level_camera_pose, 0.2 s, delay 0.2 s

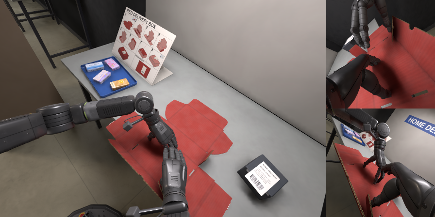R 73 552 175, 2 90 43, 4 -43 90, 96, tips 14 -11 123, 21 106 124, 4 106 126, -13 107 122, -28 104 102. L 54 619 284, 2 100 -1, -77 3 64, 96, tips 15 8 123, 21 -106 124, 5 -104 126, -13 -107 122, -28 -104 102. Base. Camera 635, 9 78 62, 99 -11 0
R518638294502590543504457590096t500500500i500500500m500500500r500500500l500500500 L514655321502600499423503564096t500500500i500500500m500500500r500500500l500500500 B500500500

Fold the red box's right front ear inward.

R519638293502590543504457590096t502501500 L513657321500600500423500564096t501500501m499497500
